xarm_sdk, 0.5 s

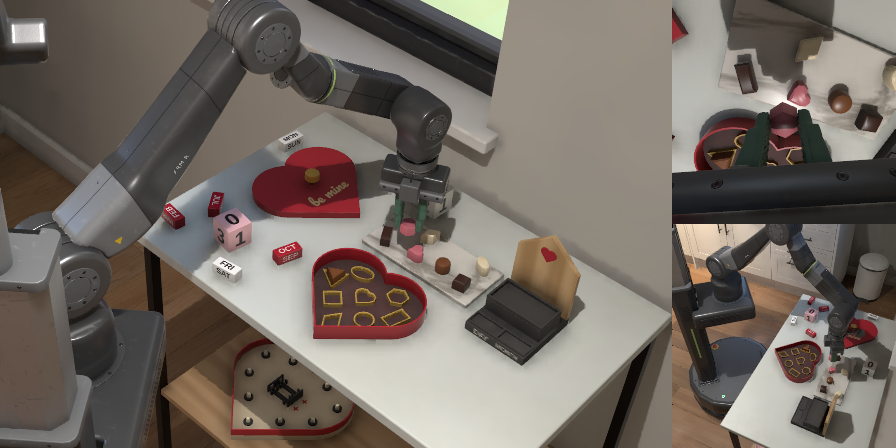R 410 -519 93, 0 0 -100, -25 -97 0, 26. Base. Camera -1076 -381 1360, 76 -1 -65, 4 -100 6
arm.set_servo_cartesian([409.7, -519.2, 92.9, 179.8, -0.3, -14.4])
arm.set_gripper_position(200)
base.move(0.0, 0.0, 0.0)

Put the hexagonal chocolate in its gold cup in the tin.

arm.set_servo_cartesian([325.1, -508.9, 90.3, 179.9, -0.2, -39.0])
arm.set_gripper_position(155)
